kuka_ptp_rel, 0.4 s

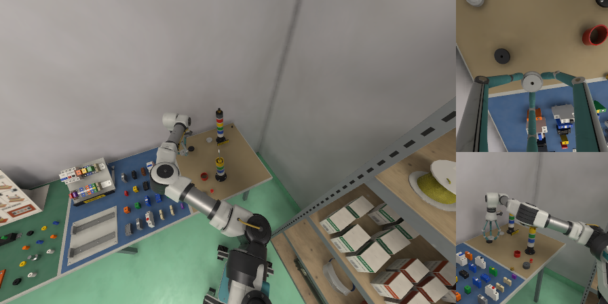R joints 116 5 100 77 71 83 9, 601 -599 103, 1 0 -100, -3 100 0, 44, tips 0 -28 198, 25 15 199, -25 15 199. Torso joints 235. Base. Head -74 53. Camera 131 -80 949, 17 -58 -80, -96 -28 0

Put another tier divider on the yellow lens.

PTP_REL {A1 6.82, A2 -6.52, A3 -4.87, A4 11.92, A5 -5.15, A6 3.17, A7 -6.39}
GRIP(29.8)
